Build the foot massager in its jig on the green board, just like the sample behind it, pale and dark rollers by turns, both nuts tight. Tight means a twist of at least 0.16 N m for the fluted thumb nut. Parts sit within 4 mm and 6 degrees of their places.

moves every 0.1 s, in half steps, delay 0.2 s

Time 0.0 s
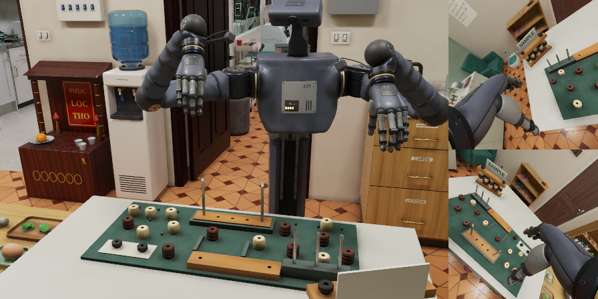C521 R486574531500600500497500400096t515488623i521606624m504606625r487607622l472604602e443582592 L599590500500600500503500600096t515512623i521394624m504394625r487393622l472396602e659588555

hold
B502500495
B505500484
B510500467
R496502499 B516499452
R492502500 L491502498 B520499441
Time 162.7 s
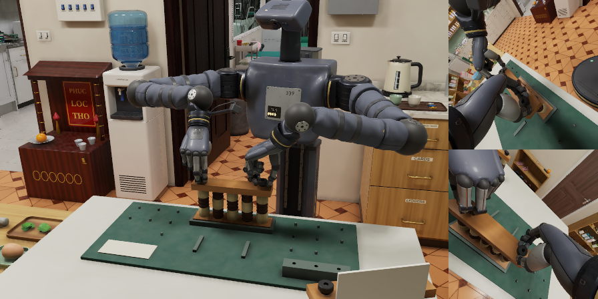C521 R487622521501600500469500405019t514530624i523564625m506564625r490540558l479539553e436581600 L528622510501600499570499429018t517470624i524438624m507436625r490460558l479460553e616592508

R500498498500546502500t501505499i500497499m500498499r500500501 L498498500502546500500t499496499i500501500m500502499e459486500
R500498500500458502500t500499500i500501500m500501500r500499501l500499501 L496500503502460500500t501500500i500499500m500499500r500501501l500500501
R500500502500406502500t500498500i500502500m500502500 L499500504500408500500t500501500i500498500m500498500
R501500504500390502500t499497500i500504500m500503500e457508575 L499500504500392500500t500502500i500496500m500497500
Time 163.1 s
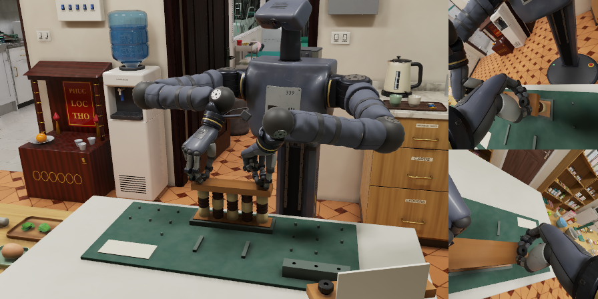C521 R487622520500600500443500418020t515529624i524564625m506565625r490541558l478540552e439580594 L528622510501600500548499412020t517472624i524438625m507436625r490459557l478460552e609590508

R498500500500394500500t499498500i500503500m500503500 L500500500500396502500t500503500i500496500m500496500
R496500499500402500500e478498547 L500498498500404502500m500497500e546496507
R498500498500408500500t500498500r500500502l501500502 L500498500500408502500e552476508
R498498500500410498500i500501500 L500500502500410502500t500501500i500499500r500500503l501501502
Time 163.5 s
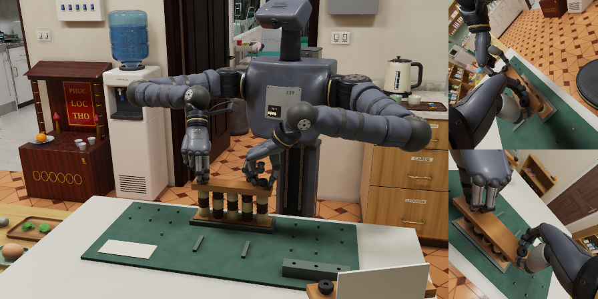C521 R488622521499600501517501401027t514526624i524568625m506568625r490540558l478539553e432581607 L528622510501600499595499469028t516475624i524433625m507431625r490460558l478460553e626590509

R500498500500412498500 L500500502500412502500t499501500i500498500r500500504l501502503e511492502
R500500498500408498500r500500502l500500501 L498502500500408500500m500499500r500501503l501502503e485534499
R500502498500404500500t501500501i500501501m501501501r500500506l500500504e524528453 L500500498500404500500t499499500m499500500r500500505l500500505
R500502498500398500500t501505501i500497501m501496501l500500505 L500500498500398500500t499495500i500503500m500504500
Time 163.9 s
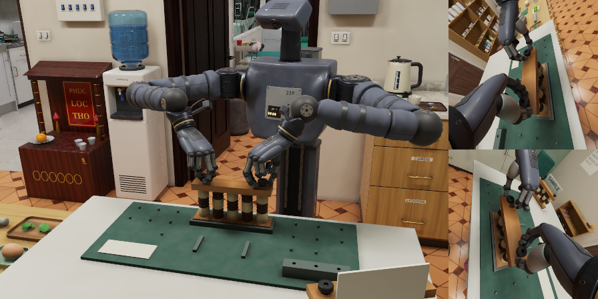C521 R487622521499600500575501433029t514525624i524569625m506569625r490540561l479539555e433584605 L528622511500600500594500535030t516475624i524431625m507431625r490460562l479462556e629590510

R500502502500394500500t501505500 L500500500500394500500
R500500500500448500500t500502500i500497500m500498500 L498500500500446500500t500496500m500504500
R500500500500534500500t500505498i500499499m499500499r500500499l500500499 L500500500500534498500t500501500i500503500m500503500
R500500502500588502500t500509497i500497498m499498498r500500497l500500497e461490564 L502500500500588498500t501495499i499500500m500501500
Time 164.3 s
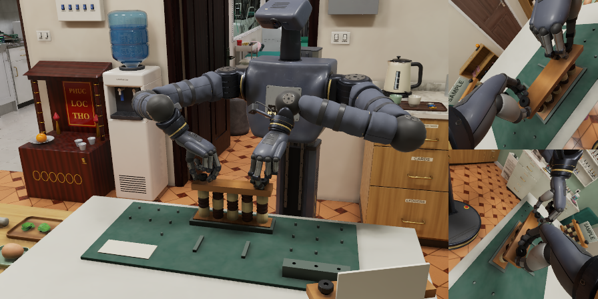C521 R487622521500600500599500489023t515527625i524566626m507565626r490540566l479539560e440588593 L527622511499600500556500583024t514473625i524434625m507435625r490460566l479461560e618590508

R503500504500602500500t501513496i499495498m500496498l501500497 L502500500500602500500t501489498i499502500m500503499r500499498l500500498e561500511
R502498502500600498500t503513496m500496498r500500497l501501497 L502500500500600500500t501485496i499504499m499505498r500500497l501500497
R502498500500594498500t504513497m500496499r500500497l501501497 L501500496500594502500t500487496
R504498499498590500500i500495499r500500497 L499500496500590502500t499487496i500505499m500507497r500500497l501499497
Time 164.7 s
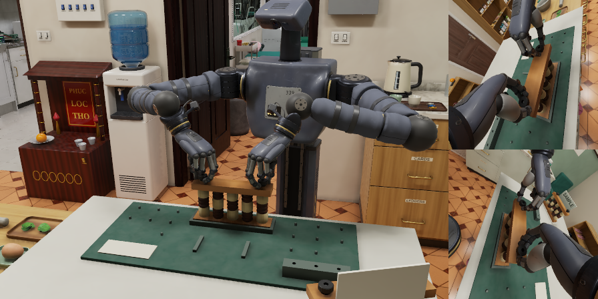C521 R487622521500600501570501429019t513530623i523565624m506564624r490540563l479539557e433585606 L528622511501600500596499529019t517470624i523436625m506436625r490460564l479461558e629590510

R504498499498590500500r500500497l500500498 L499500496500592502500t498487496i500504499r500500497
R504498499498594500500r500500497l500500498 L498500498502594500500t497488497l500500498
R504500497500600500500i499495499l500500498 L498500498502600500500r500500497l500500498e437504490
R504500497500606500500r500501498l500501498 L498500498502608502500l500500498
